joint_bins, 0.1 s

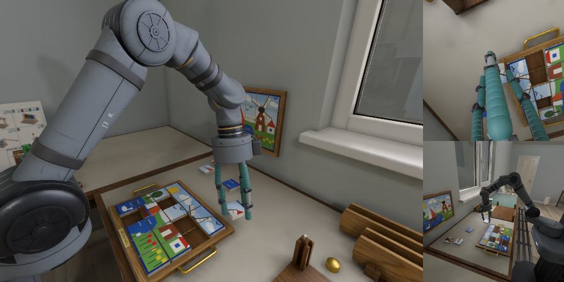R joints 32 -33 32 96 -34 65 67, 564 -144 66, -5 -23 -97, -96 -27 11, 61. Torso joints 629. Base. Camera 218 -410 431, 63 68 -37, 73 -68 -1

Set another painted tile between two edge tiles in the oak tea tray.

127 130 126 132 131 134 152 112 128 128 128 128
